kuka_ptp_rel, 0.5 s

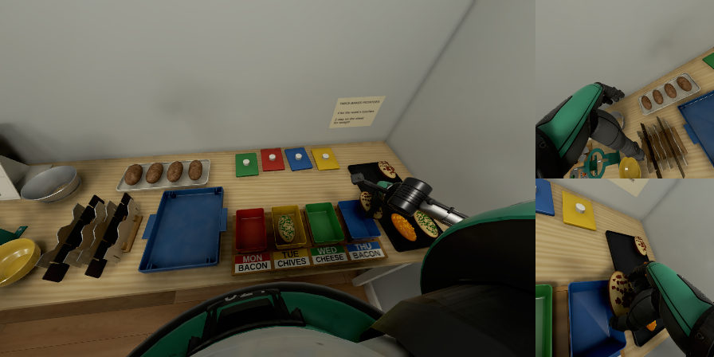R joints -48 59 19 133 15 -73 80, 305 -409 104, -1 -1 -100, 72 -70 0, 46, tips 15 5 124, 15 86 125, 7 45 63, -10 43 56, -22 42 51. L joints 64 73 -23 103 76 -98 20, 445 400 484, -1 0 -100, -100 0 1, 96, tips 15 12 123, 21 -106 124, 4 -106 125, -13 -107 122, -28 -104 102. Torso joints 405. Base. Head -12 50. Camera 79 -16 609, 62 -13 -77, -21 -98 0

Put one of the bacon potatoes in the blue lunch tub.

R: PTP_REL {A1 -0.06, A2 -0.02, A3 -5.34, A4 3.71, A5 -5.01, A6 -1.88, A7 3.86}
R: GRIP(30.5)
L: PTP_REL {A1 0.07, A2 0.00, A3 0.03, A4 -0.04, A5 0.02, A6 -0.07, A7 -0.03}
